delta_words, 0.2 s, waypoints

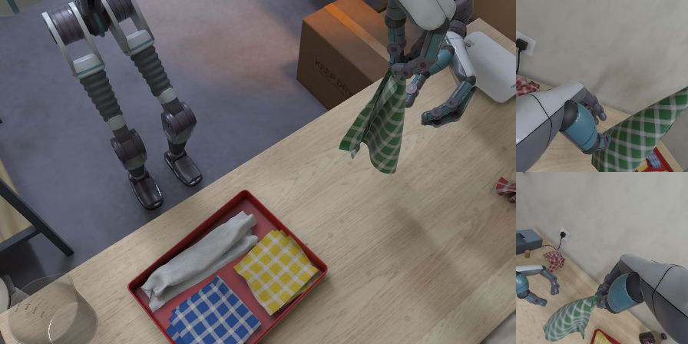R 220 507 492, 2 100 -5, 73 -5 -68, 0, tips 20 52 154, 30 65 156, 7 62 154. L 324 712 561, -70 41 -59, -64 0 77, 28, tips 21 -34 153, 30 -82 154, 6 -83 154. Base. Camera 1790, 0 87 50, 100 0 0

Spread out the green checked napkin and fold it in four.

R up 1 tipnear 6 cw 1 tipright 2t506535484i499474488m500491496 L right 0 close 1t500500500i500500500m500500500 B500500500
